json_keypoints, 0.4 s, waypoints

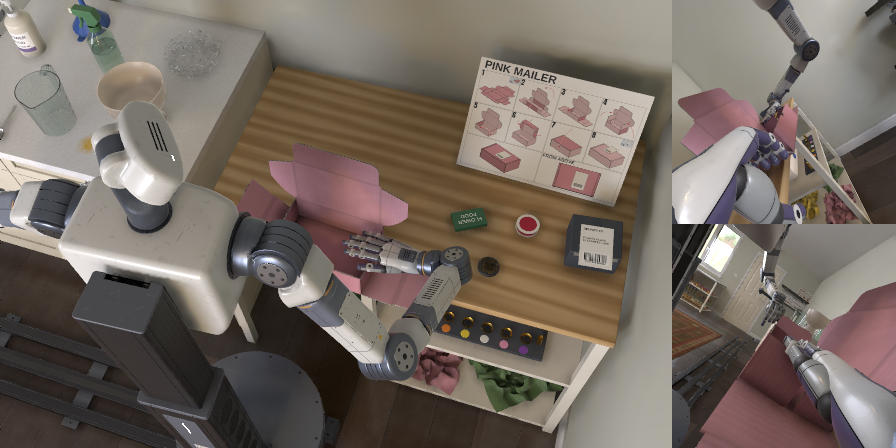R 304 -328 809, -3 57 -82, 12 81 57, 29, tips 55 104 74, 27 143 97, 4 154 102, -17 145 98, -40 123 85. L 250 79 858, 2 -48 -88, -2 88 -48, 58, tips 15 -10 125, 21 -83 125, 4 -84 126, -12 -84 122, -28 -86 109. Base. Camera -503 -559 2399, 49 19 -85, 26 -96 -7
{"right": {"points": [306.9, -397.3, 907.4, 300.7, -348.5, 795.2, 306.9, -308.4, 823.1], "thumb": [54.6, 104.2, 74.4], "index": [26.6, 143.4, 97.1], "middle": [4.3, 153.5, 101.8], "ring": [-17.3, 145.0, 97.7], "little": [-40.1, 122.9, 84.9]}, "left": {"points": [247.0, 136.5, 963.6, 248.9, 113.7, 839.4, 250.8, 44.9, 876.9], "thumb": [15.0, -10.2, 124.6], "index": [21.2, -83.4, 125.5], "middle": [3.9, -83.7, 125.5], "ring": [-12.2, -84.1, 121.5], "little": [-27.6, -86.2, 108.9]}, "base": [0.0, 0.0, 0.000]}

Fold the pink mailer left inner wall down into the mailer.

{"right": {"points": [311.5, -396.1, 895.1, 300.1, -349.4, 782.1, 308.1, -306.7, 811.0], "thumb": [57.6, 102.2, 76.4], "middle": [4.4, 153.8, 101.3], "ring": [-17.2, 145.0, 97.7], "little": [-42.4, 119.0, 89.0]}, "left": {"points": [275.3, 156.6, 948.9, 283.3, 121.7, 827.8, 297.6, 58.6, 872.5], "thumb": [15.1, -10.1, 124.6], "index": [21.1, -83.7, 125.5], "middle": [3.9, -83.9, 125.6], "ring": [-12.2, -84.4, 121.5]}}
